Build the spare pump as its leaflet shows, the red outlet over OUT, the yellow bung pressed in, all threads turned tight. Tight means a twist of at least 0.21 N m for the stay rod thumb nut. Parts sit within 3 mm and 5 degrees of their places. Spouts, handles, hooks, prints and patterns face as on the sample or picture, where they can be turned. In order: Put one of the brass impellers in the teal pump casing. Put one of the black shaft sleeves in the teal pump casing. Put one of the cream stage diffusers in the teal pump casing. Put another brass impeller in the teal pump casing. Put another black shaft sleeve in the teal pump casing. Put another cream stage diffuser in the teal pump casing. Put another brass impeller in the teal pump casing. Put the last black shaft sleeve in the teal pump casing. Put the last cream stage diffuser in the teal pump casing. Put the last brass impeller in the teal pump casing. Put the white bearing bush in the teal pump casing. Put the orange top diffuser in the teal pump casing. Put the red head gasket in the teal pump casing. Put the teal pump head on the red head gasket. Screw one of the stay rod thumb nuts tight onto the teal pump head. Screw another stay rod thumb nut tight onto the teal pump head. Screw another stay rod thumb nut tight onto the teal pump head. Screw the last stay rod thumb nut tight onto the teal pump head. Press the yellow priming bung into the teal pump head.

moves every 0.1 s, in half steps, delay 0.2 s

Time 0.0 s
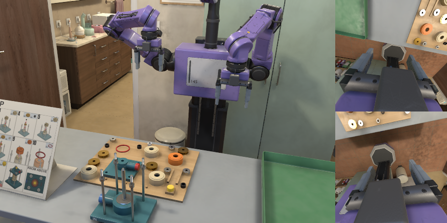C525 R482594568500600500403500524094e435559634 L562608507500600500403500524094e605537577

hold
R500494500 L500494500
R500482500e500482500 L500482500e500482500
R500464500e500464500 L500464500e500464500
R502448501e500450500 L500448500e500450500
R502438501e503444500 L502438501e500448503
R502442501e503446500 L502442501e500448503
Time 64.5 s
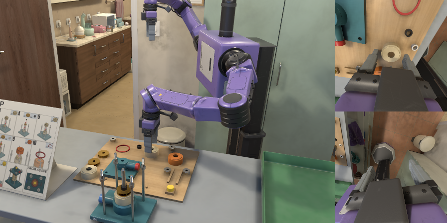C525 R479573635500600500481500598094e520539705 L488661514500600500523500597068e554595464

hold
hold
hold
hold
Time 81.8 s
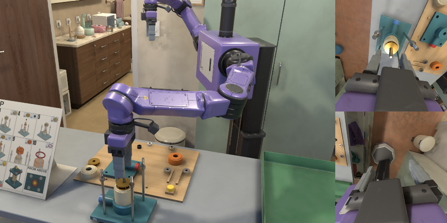C525 R479573635500600500481500598094e520539705 L472626434500600500518500598053e550585464

L504474614
L506500625
L505516630e520508497
L505526630
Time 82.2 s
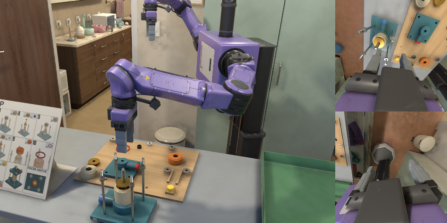C525 R479573635500600500481500598094e520539705 L473619452500600499519501598053e554583462

L505538627
L504548624
L506554622
L506558622e480524508
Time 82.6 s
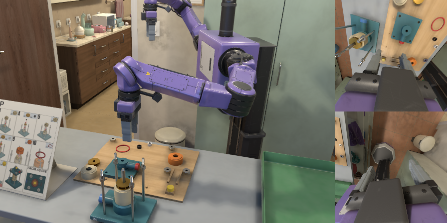C525 R479573635500600500481500598094e520538705 L473625474500600499518501598053e555584462

L505558620
L505558620
L504556618
L504556618
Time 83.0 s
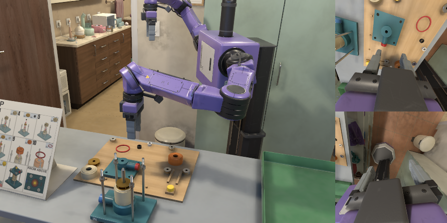C525 R479573635500600500481500598094e520539705 L474635495500600500518500598053e551588463

L505556617e450530525
L504560611e454538526
L505568600e456542530
L503576574e466538527
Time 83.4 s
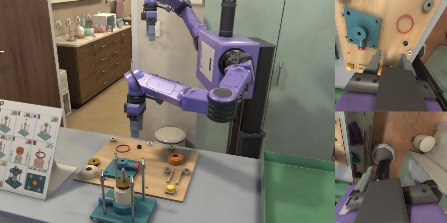C525 R479573635500600500481500598094e520539705 L474645516500600500518500598053e543593467

L503578544e483538520
L501564516
hold
L501514498
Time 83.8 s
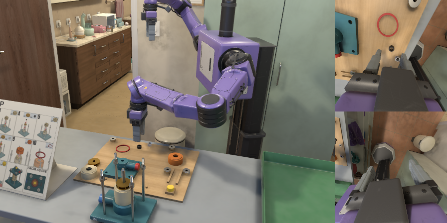C525 R479573635500600500481500598094e520539705 L475658526501600500518500598053e538600471

hold
L500500500
hold
hold
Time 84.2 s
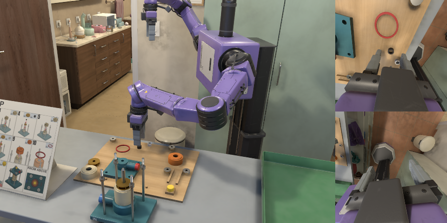C525 R479573635500600500481500598094e520539705 L475660526500600500518500598053e539600471

hold
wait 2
L500514497500500500476
L500530497
L501538498
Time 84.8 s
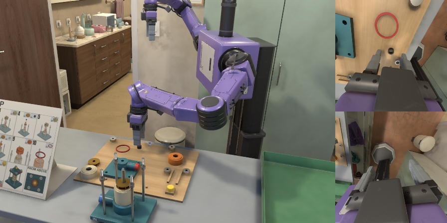C525 R479573635500600500481500598094e520539705 L475660526500600500518500598038e539600471

L500534500
L500522500
hold
hold
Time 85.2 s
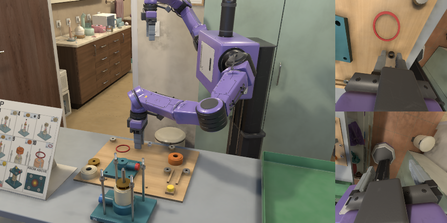C525 R479573635500600500481500598094e520539705 L475666525500600500518500598029e539602472

hold
L500500500500500500483
hold
hold
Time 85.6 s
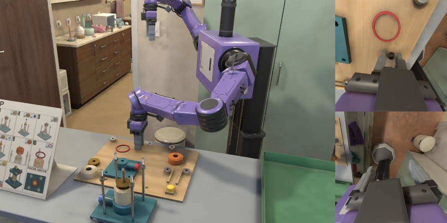C525 R479573635500600500481500598094e520539705 L475667526500600500518500598017e539602472

hold
L500494500499500502493
L500468500500500500504e500492497
L500436497e500480493
L500408483e506464485
L500398463e511454481
